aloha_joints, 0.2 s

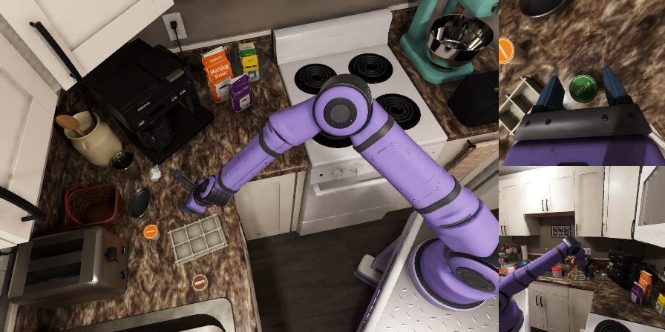R joints 8 56 36 95 -116 23 -84, 981 148 52, 64 18 -75, 27 -96 1, 66. Camera 523 328 950, 35 -37 -86, -82 -57 -8
[0.140, 0.976, 0.631, 1.661, -2.031, 0.404, -1.458, 0.70]

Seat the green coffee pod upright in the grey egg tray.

[0.141, 0.983, 0.634, 1.660, -2.045, 0.408, -1.448, 0.70]
